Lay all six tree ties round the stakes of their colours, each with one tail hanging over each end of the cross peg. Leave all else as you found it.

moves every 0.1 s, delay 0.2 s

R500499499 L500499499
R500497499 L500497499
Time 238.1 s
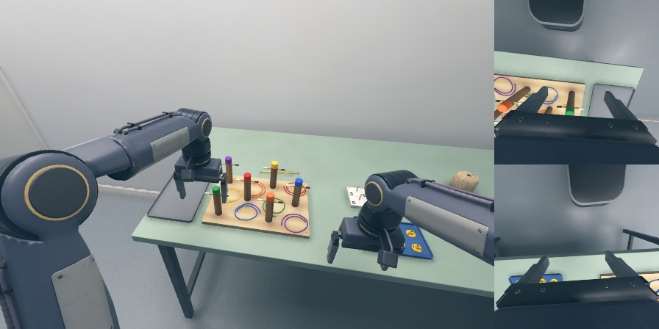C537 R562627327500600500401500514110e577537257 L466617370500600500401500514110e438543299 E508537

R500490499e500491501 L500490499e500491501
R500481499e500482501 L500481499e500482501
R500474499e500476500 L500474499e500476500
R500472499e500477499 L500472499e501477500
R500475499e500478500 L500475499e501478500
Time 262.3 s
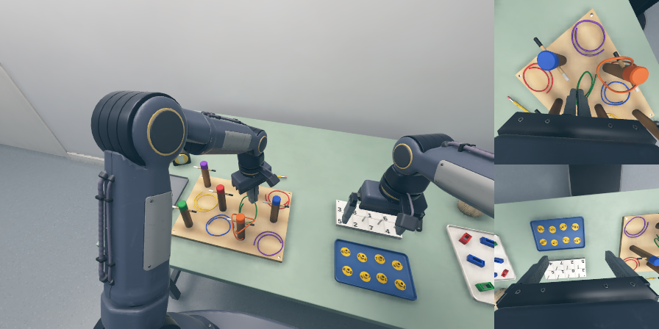C546 R571623323500600500403500524110e579533251 L501648359504600494417500444003e462543311 E514546

L499444500
L500444499500501500500
L498446498500502500500
L495453497500506500500
L488467495500515501500
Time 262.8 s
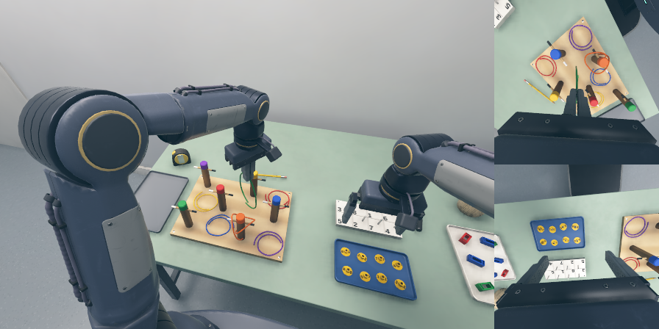C546 R571623323500600500403500524110e579533251 L498620359500600500417500444003e455535298 E514546

L481480492500524501500
L477491489500531500500
L475497488500533500500
L475500488500533500500
L475500488499533500500
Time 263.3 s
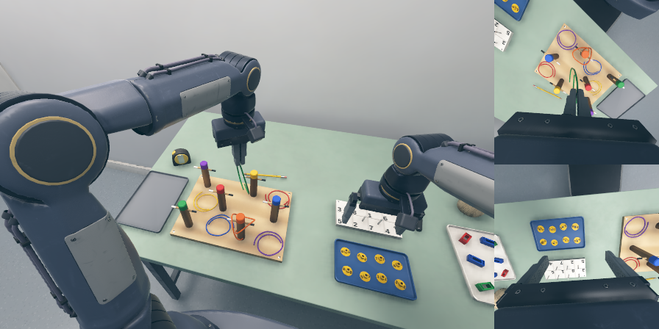C546 R571623323500600500403500524110e579533251 L491604356500600500404500473003e447533292 E514546

L475499488500533500500
L475499488500533501500
L475499488500533500500
L476500489500533500500
L475500489500533500500
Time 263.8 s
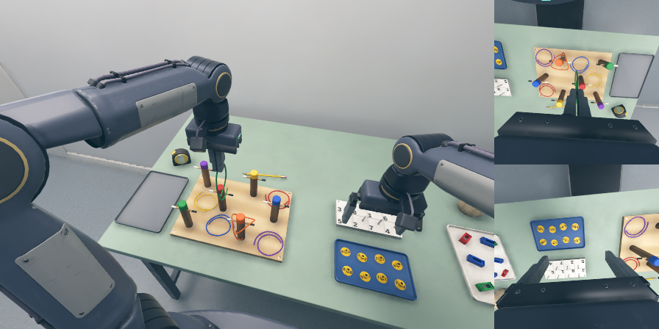C546 R571623323500600500403500524110e579533251 L478604350500600501405500532003e436533285 E514546

L474499488500534501500
L474499488500534501500
L476499488500533500500
L475500488500533500500
L476499488500533500500
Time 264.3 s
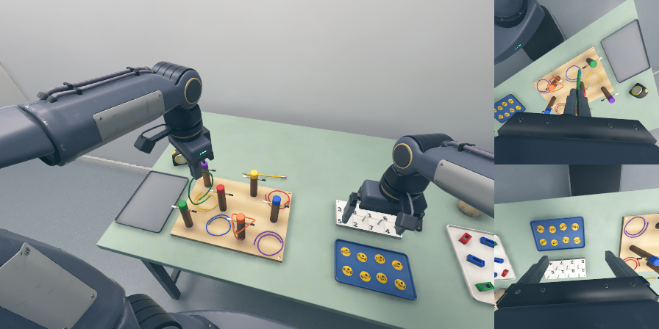C546 R571623323500600500403500524110e579533251 L465604345500600501439499579003e429533276 E514546

L475499488500534501500
L475499488500533501500
L476500488500531500500
L479500490500529500500
L485499492500521500500
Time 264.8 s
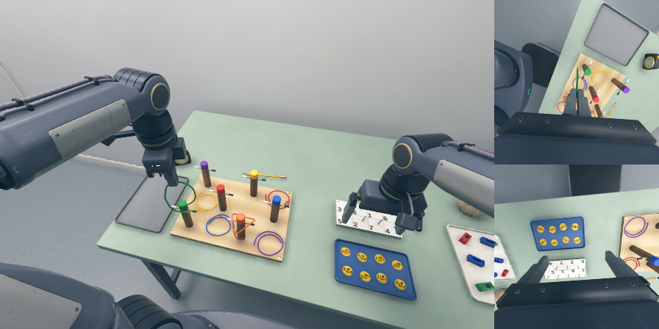C546 R571623323500600500403500524110e579533251 L453604339500600500495500600003e424534267 E514546

L491499495500512500500
L496499497500505500500
hold
hold
hold
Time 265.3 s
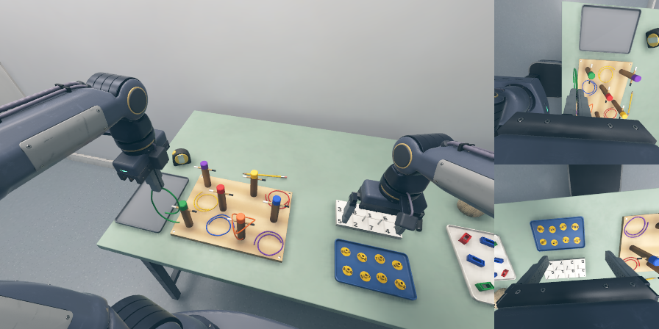C546 R571623323500600500403500524110e579533252 L446604336500600500527500596003e422535262 E514546

hold
hold
hold
hold
hold
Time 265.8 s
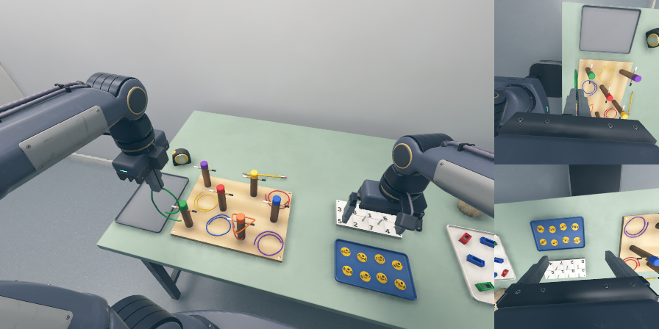C546 R571623323500600500403500524110e579533252 L446604336500600500527500596003e422535262 E514546

hold
hold
hold
hold
hold
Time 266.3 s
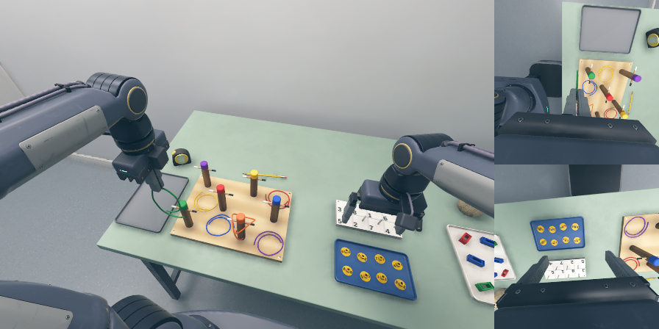C546 R571623323500600500403500524110e579533252 L446604336500600500527500596003e422535262 E514546

hold
hold
hold
hold
hold
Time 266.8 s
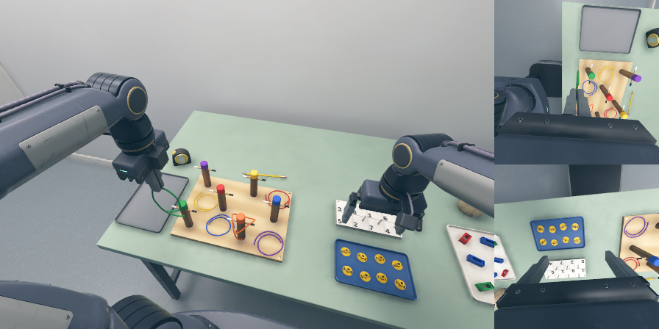C546 R571623323500600500403500524110e579533252 L446604336500600500527500596003e422535262 E514546

hold
hold
hold
hold
hold
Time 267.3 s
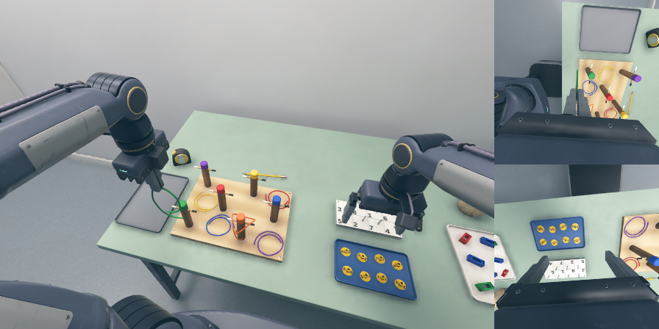C546 R571623323500600500403500524110e579533252 L446604336500600500527500596003e422535262 E514546

hold
hold
hold
hold
hold
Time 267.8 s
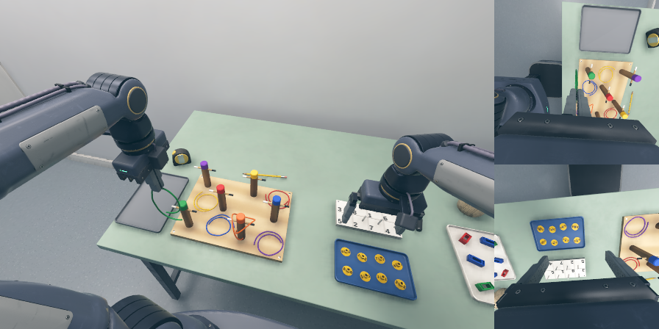C546 R571623323500600500403500524110e579533252 L446604336500600500527500596003e422535262 E514546

hold
hold
hold
hold
hold
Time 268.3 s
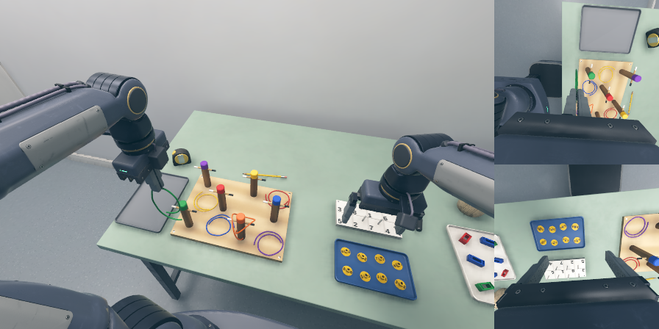C546 R571623323500600500403500524110e579533252 L446604336500600500527500596003e422535262 E514546

hold
hold
hold
hold
hold
